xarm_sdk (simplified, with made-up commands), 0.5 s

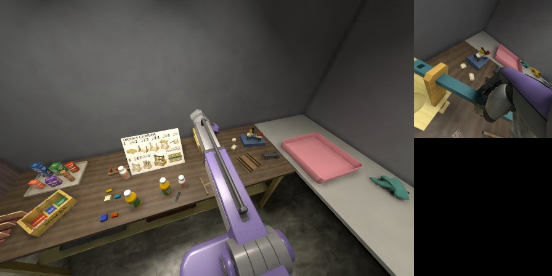R 739 -128 242, 9 1 -100, -4 -100 -1, 20, tips 15 28 122, 23 63 123, 6 64 123, -8 28 64, -17 31 56. Base. Camera 35 145 897, 70 -23 -67, -31 -95 0
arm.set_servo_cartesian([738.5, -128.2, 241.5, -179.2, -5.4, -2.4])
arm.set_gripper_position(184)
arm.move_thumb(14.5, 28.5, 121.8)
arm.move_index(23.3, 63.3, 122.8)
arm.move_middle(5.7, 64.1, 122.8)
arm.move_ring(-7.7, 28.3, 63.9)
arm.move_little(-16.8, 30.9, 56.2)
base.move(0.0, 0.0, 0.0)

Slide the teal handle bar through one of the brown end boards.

arm.set_servo_cartesian([759.1, -127.9, 238.4, -178.9, -6.0, -2.4])
arm.set_gripper_position(48)
arm.move_thumb(21.1, 52.6, 112.8)
arm.move_index(21.6, 50.3, 119.5)
arm.move_middle(5.5, 54.9, 119.5)
arm.move_ring(-7.9, 28.3, 63.0)
arm.move_little(-16.4, 31.0, 57.1)
